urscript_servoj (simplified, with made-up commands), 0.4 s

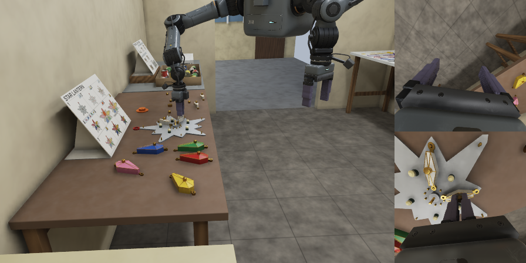R joints 71 38 -105 93 -64 -16 18, 439 -213 55, 0 0 -100, -82 -57 0, 12. L joints -4 108 -17 129 -62 1 37, 300 450 244, 0 0 -100, 100 0 0, 94. Torso joints 666. Base. Camera 1183 987 545, -53 -75 -39, -81 59 -4
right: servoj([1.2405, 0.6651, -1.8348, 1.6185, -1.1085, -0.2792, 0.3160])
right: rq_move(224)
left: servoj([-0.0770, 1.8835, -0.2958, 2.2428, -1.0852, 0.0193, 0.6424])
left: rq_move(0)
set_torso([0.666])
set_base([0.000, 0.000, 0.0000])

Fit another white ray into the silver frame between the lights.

right: servoj([1.2231, 0.6535, -1.8399, 1.5913, -1.0878, -0.2837, 0.2983])
right: rq_move(178)
left: servoj([-0.0753, 1.8845, -0.2975, 2.2428, -1.0845, 0.0202, 0.6419])
